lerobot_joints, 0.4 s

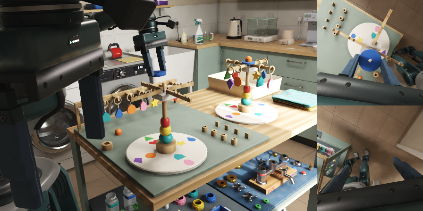R joints 123 66 -92 120 -64 107 -122, 339 -271 1237, 0 0 -100, 0 -100 0, 110. L joints 89 114 -68 134 -74 93 -3, 256 411 1158, 19 -9 -98, -42 -91 0, 53. Torso joints 496. Base. Camera 488 -490 1372, -23 91 -34, 97 23 -5
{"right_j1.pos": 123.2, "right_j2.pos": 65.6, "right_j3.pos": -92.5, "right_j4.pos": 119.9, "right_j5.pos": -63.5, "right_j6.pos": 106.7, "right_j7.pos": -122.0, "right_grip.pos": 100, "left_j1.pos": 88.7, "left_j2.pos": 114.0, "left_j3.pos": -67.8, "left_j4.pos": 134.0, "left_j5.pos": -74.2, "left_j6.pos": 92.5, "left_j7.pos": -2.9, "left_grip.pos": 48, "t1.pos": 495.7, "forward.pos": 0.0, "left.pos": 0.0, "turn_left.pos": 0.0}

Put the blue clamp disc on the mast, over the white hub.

{"right_j1.pos": 123.2, "right_j2.pos": 65.6, "right_j3.pos": -92.5, "right_j4.pos": 119.9, "right_j5.pos": -63.5, "right_j6.pos": 106.7, "right_j7.pos": -122.0, "right_grip.pos": 100, "left_j1.pos": 86.4, "left_j2.pos": 110.7, "left_j3.pos": -70.2, "left_j4.pos": 133.9, "left_j5.pos": -77.5, "left_j6.pos": 88.3, "left_j7.pos": -0.5, "left_grip.pos": 39, "t1.pos": 495.7, "forward.pos": -0.2, "left.pos": 0.1, "turn_left.pos": 0.0}
